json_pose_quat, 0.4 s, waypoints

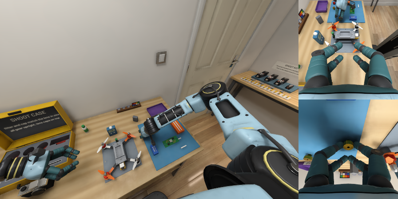R 467 -167 831, 41 -1 -91, 1 100 0, 20, tips 19 -18 131, 19 19 131, -19 6 128, -19 -8 128. L 393 193 991, -1 -79 -62, -100 2 0, 26, tips 19 21 131, 19 -21 131, -19 -21 131, -19 21 131. Base. Camera 129 -35 1463, 67 -32 -67, -42 -91 0
{"right": {"position": [0.467, -0.167, 0.831], "rotation": [0.208, 0.007, 0.978, -0.002], "gripper": 0.020, "thumb": [0.019, -0.018, 0.131], "index": [0.019, 0.019, 0.131], "middle": [-0.019, 0.006, 0.128], "ring": [-0.019, -0.008, 0.128]}, "left": {"position": [0.393, 0.193, 0.991], "rotation": [0.312, 0.628, -0.643, 0.308], "gripper": 0.026, "thumb": [0.019, 0.021, 0.131], "index": [0.019, -0.021, 0.131], "middle": [-0.019, -0.021, 0.131], "ring": [-0.019, 0.021, 0.131]}, "base": [0.000, 0.000, 0.000]}

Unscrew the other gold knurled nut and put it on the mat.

{"right": {"position": [0.466, -0.161, 0.863], "rotation": [0.201, 0.007, 0.980, -0.001], "gripper": 0.064, "thumb": [0.019, -0.040, 0.131], "index": [0.019, 0.040, 0.131], "middle": [-0.019, 0.037, 0.131], "ring": [-0.019, -0.038, 0.131]}, "left": {"gripper": 0.025}}
